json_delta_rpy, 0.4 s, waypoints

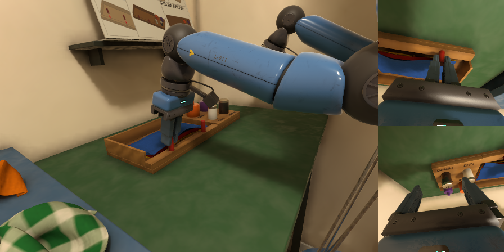R 445 -174 140, 51 0 -86, -1 100 0, 92. L 504 197 58, 26 0 -97, 0 100 0, 13. Base. Camera 170 531 249, 59 -74 -33, -79 -61 -6

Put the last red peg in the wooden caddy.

{"right": {"position": {"x": 0.8, "y": 0.3, "z": -0.2}, "rotation": {"roll": 0.0, "pitch": 0.1, "yaw": 0.0}}, "left": {"position": {"x": 0.3, "y": 0.1, "z": -12.3}, "rotation": {"roll": 0.0, "pitch": 0.2, "yaw": 0.0}, "grip": 0.08}, "base": {"forward": 0.0, "left": 0.1, "turn_left": 0.0}}
